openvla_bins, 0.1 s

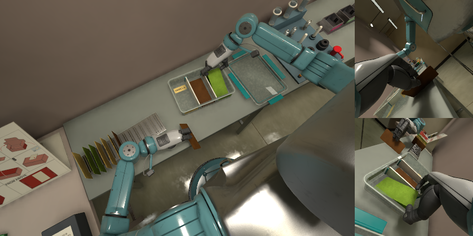R 154 -193 839, 6 33 94, -92 38 -7, 33, tips 16 15 108, 16 80 110, 6 45 66. L 37 71 758, 60 -4 80, -68 50 54, 0, tips 15 -39 124, 21 -54 126, 4 -52 126. Base. Camera 786, -5 -33 -94

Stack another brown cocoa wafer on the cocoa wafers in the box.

128 128 128 128 128 128 46 128 128 128 128 128 128 128 128 128 128 128 128 128 128 128 0 128 128 128 128 128 128 128 128 128 128 128 128
